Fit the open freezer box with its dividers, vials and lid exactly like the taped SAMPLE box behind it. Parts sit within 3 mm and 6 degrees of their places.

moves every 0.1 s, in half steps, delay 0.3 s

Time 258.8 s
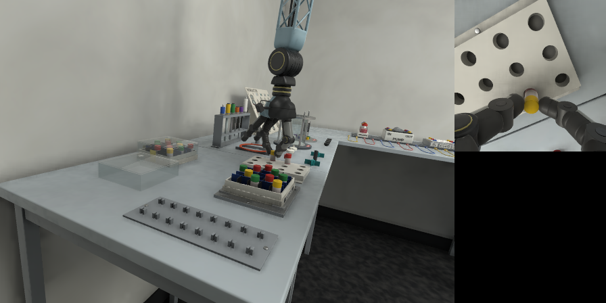C514 R543544454500600500445500583015t500481675i530627655m500519676r470627655e554361440

R472434447500486500500
R454456418500476500500
R444480398500468500500
R440494387500460500500
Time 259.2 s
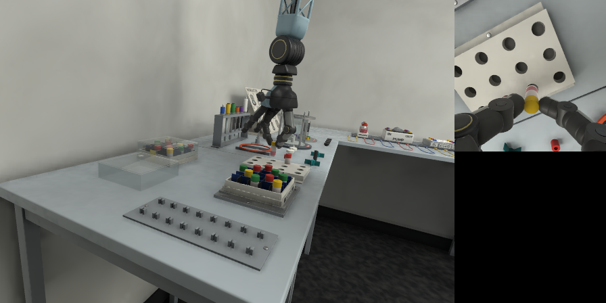C514 R541533450500600500441500581015t500481675i530627655m500520676r470627655e554350434

R439494389500458500500
R445494396499462499500
R450496405499468499500
R458498420500476500500
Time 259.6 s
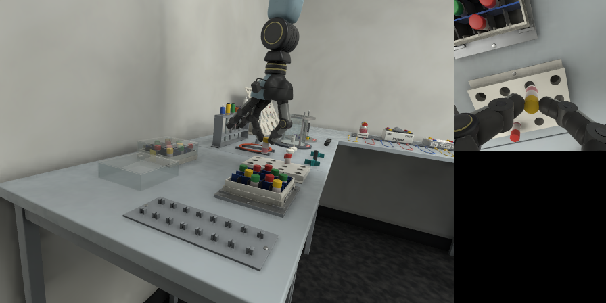C514 R529530428499600500423499563015t500481675i530627655m500520676r470627655e542346418

R464500436499482501500
R478510460499490501500
R491520484
R497518497500498500500
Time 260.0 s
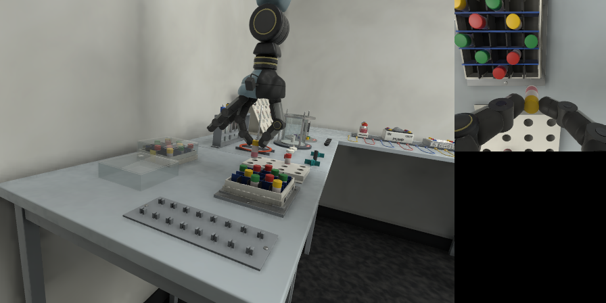C514 R520529413500600500413500549015t500481675i530627655m500520676r470627655e534346406

hold
hold
hold
hold
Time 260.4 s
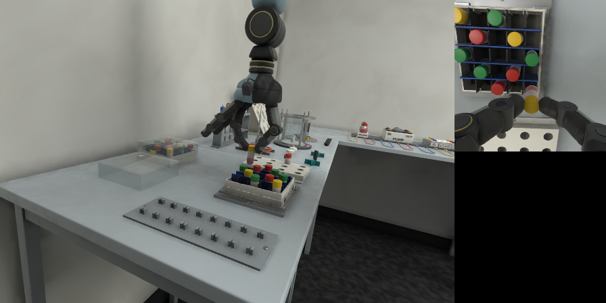C514 R518532409500600500411500546015t500481675i530627655m500520676r470627655e531348403

R501502499
R503506497
R503512497
R501516499
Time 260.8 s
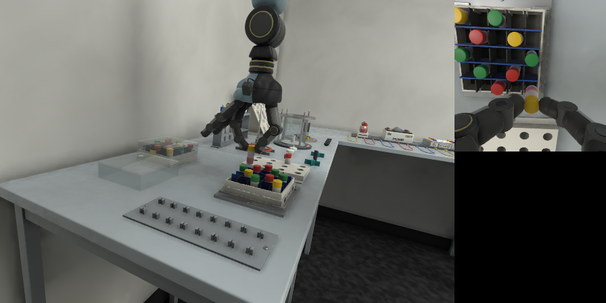C514 R518532409500600500411500546015t500481675i530627655m500520676r470627655e531348403

R500526500
R500534500
R499536501
R499530501
